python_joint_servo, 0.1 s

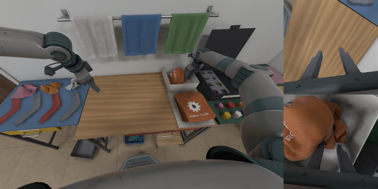R joints 71 48 -82 53 85 -70 -6, 732 -534 50, 12 3 -99, 19 -98 0, 37. L joints 118 42 -118 126 88 -65 22, 546 182 272, 23 -6 -97, 85 50 17, 51. Torso joints 748. Base. Camera 130 -13 686, 60 -10 -79, -17 -99 0
right.servo_j([1.241, 0.833, -1.432, 0.918, 1.477, -1.225, -0.112])
right.gripper.move(0.037)
left.servo_j([2.055, 0.729, -2.065, 2.193, 1.541, -1.138, 0.377])
left.gripper.move(0.051)
torso.move(0.748)
base.move(0.000, 0.000, 0.000)

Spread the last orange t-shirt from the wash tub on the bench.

right.servo_j([1.230, 0.830, -1.434, 0.918, 1.465, -1.208, -0.106])
